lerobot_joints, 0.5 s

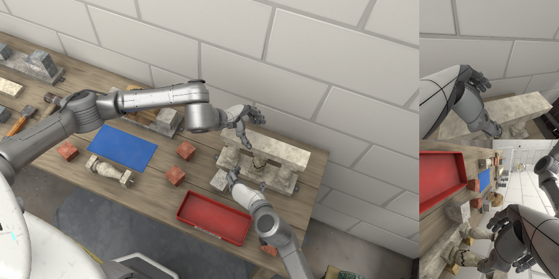R joints 16 70 -49 108 -64 8 54, 558 -258 186, 81 6 -58, -8 100 0, 72, tips 11 7 134, 25 94 135, 6 95 135, -11 95 131. L joints 63 14 -51 77 -148 57 -93, 678 -213 279, 5 -64 -77, -100 -7 0, 81, tips 11 -2 134, 25 -99 136, 6 -98 135, -11 -99 131. Torso joints 818. Base. Camera 115 -332 1243, 43 21 -88, 46 -89 1
{"right_j1.pos": 16.1, "right_j2.pos": 70.1, "right_j3.pos": -48.8, "right_j4.pos": 107.7, "right_j5.pos": -63.9, "right_j6.pos": 8.1, "right_j7.pos": 53.7, "right_grip.pos": 69, "right_thumb_x.pos": 11.4, "right_thumb_y.pos": 7.0, "right_thumb_z.pos": 134.0, "right_index_x.pos": 24.7, "right_index_y.pos": 94.4, "right_index_z.pos": 135.3, "right_middle_x.pos": 6.4, "right_middle_y.pos": 94.9, "right_middle_z.pos": 135.3, "right_ring_x.pos": -11.2, "right_ring_y.pos": 95.3, "right_ring_z.pos": 131.3, "left_j1.pos": 62.9, "left_j2.pos": 13.5, "left_j3.pos": -50.7, "left_j4.pos": 77.4, "left_j5.pos": -147.7, "left_j6.pos": 56.8, "left_j7.pos": -93.4, "left_grip.pos": 78, "left_thumb_x.pos": 10.6, "left_thumb_y.pos": -1.7, "left_thumb_z.pos": 134.2, "left_index_x.pos": 24.7, "left_index_y.pos": -99.0, "left_index_z.pos": 135.6, "left_middle_x.pos": 6.4, "left_middle_y.pos": -98.1, "left_middle_z.pos": 135.3, "left_ring_x.pos": -11.2, "left_ring_y.pos": -99.0, "left_ring_z.pos": 131.2, "t1.pos": 817.7, "forward.pos": 0.0, "left.pos": 0.0, "turn_left.pos": 0.0}

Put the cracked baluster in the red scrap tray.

{"right_j1.pos": 17.3, "right_j2.pos": 63.8, "right_j3.pos": -47.3, "right_j4.pos": 100.2, "right_j5.pos": -63.1, "right_j6.pos": 11.5, "right_j7.pos": 49.8, "right_grip.pos": 69, "right_thumb_x.pos": 11.2, "right_thumb_y.pos": 6.6, "right_thumb_z.pos": 134.0, "right_index_x.pos": 24.7, "right_index_y.pos": 94.1, "right_index_z.pos": 135.2, "right_middle_x.pos": 6.4, "right_middle_y.pos": 95.0, "right_middle_z.pos": 135.3, "right_ring_x.pos": -11.3, "right_ring_y.pos": 95.1, "right_ring_z.pos": 131.3, "left_j1.pos": 68.4, "left_j2.pos": 10.0, "left_j3.pos": -62.5, "left_j4.pos": 67.8, "left_j5.pos": -147.4, "left_j6.pos": 47.3, "left_j7.pos": -83.8, "left_grip.pos": 67, "left_thumb_x.pos": 10.8, "left_thumb_y.pos": -6.4, "left_thumb_z.pos": 134.2, "left_index_x.pos": 24.7, "left_index_y.pos": -92.5, "left_index_z.pos": 135.6, "left_middle_x.pos": 6.3, "left_middle_y.pos": -91.8, "left_middle_z.pos": 135.3, "left_ring_x.pos": -11.2, "left_ring_y.pos": -92.7, "left_ring_z.pos": 131.2, "t1.pos": 817.3, "forward.pos": 0.1, "left.pos": 0.1, "turn_left.pos": 0.0}
